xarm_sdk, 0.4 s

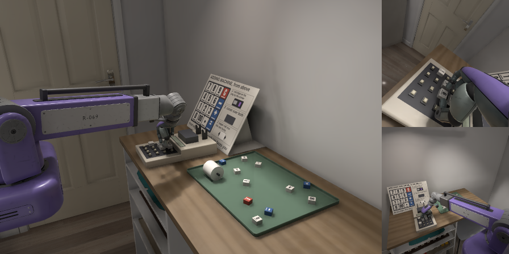R 550 286 54, -7 -2 -100, 8 100 -3, 8, tips 17 27 105, 18 68 106, 7 33 76, -8 28 68, -17 31 60. Base. Camera 163 -818 558, 40 85 -34, 90 -44 -4
arm.set_servo_cartesian([550.3, 286.0, 53.9, -178.5, -4.0, 175.2])
arm.set_gripper_position(76)
arm.move_thumb(17.4, 27.3, 105.0)
arm.move_index(17.8, 68.0, 105.8)
arm.move_middle(7.0, 33.3, 75.8)
arm.move_ring(-8.0, 28.4, 68.3)
arm.move_little(-17.4, 31.1, 60.1)
base.move(0.0, 0.0, 0.0)

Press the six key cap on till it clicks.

arm.set_servo_cartesian([548.7, 271.2, 43.7, -172.2, -4.0, 175.5])
arm.set_gripper_position(130)
arm.move_thumb(17.3, 23.4, 104.1)
arm.move_index(17.6, 70.6, 105.5)
arm.move_middle(5.9, 36.1, 85.9)
arm.move_ring(-8.2, 30.9, 76.9)
arm.move_little(-17.4, 31.1, 68.7)
base.move(0.0, -0.1, 0.0)
